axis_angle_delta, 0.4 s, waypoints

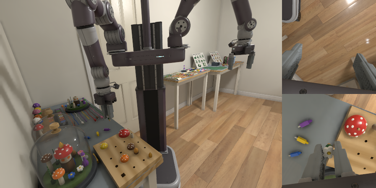R 324 -208 902, 1 1 -100, 29 96 1, 21. L 68 547 1057, 0 0 -100, 0 100 0, 94. Base. Camera 879 25 1199, -94 -10 -32, -8 99 -8

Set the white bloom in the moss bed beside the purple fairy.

right position: -9.2 -12.6 1.3; rotation: -0.89 0.45 0.03 1.1; gripper: 1.9
left position: 0.0 0.0 0.0; rotation: 0.99 -0.14 -0.01 0.1
base: 0.0 0.0 0.0
